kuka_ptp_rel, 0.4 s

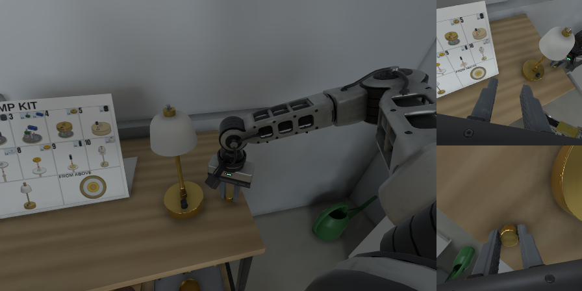R joints 97 63 -115 117 -96 71 -73, 377 -266 825, 0 0 -100, 79 61 0, 25. L joints 80 36 -31 109 -91 98 10, 441 105 1169, 38 -59 -71, -84 -54 0, 32. Torso joints 363. Base. Head -34 36. Camera 112 -49 1251, 67 -45 -59, -56 -83 0

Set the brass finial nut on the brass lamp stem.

R: PTP_REL {A1 2.02, A2 0.72, A3 1.37, A4 0.96, A5 2.02, A6 2.55, A7 -0.81}
R: GRIP(15.2)
L: PTP_REL {A1 -0.02, A2 0.04, A3 0.03, A4 0.05, A5 0.03, A6 0.00, A7 0.01}
